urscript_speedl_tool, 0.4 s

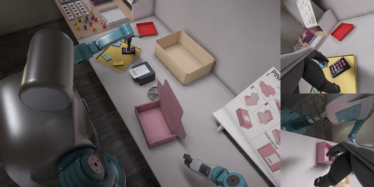R 248 850 246, 20 87 45, -90 -2 44, 73, tips 15 3 124, 21 91 125, 4 90 125. L -75 912 1050, 0 100 0, 18 0 -98, 74, tips 15 -2 125, 21 -91 126, 4 -92 126. Base. Camera 1030, 1 81 58, 100 -1 0

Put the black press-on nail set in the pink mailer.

speedl(in_tool([-0.001, 0.000, -0.001, -0.01, 0.00, 0.00]), a=5) # right
rq_move(61) # right
set_thumb([0.000, 0.000, 0.000]) # right
set_index([0.000, 0.000, 0.000]) # right
set_middle([0.000, 0.000, 0.000]) # right
speedl(in_tool([0.000, 0.000, 0.000, 0.00, 0.00, 0.00]), a=5) # left
rq_move(58) # left
set_thumb([0.000, 0.000, 0.000]) # left
set_index([0.000, 0.000, 0.000]) # left
set_middle([0.000, 0.000, 0.000]) # left
set_base([-0.048, 0.163, -0.157])
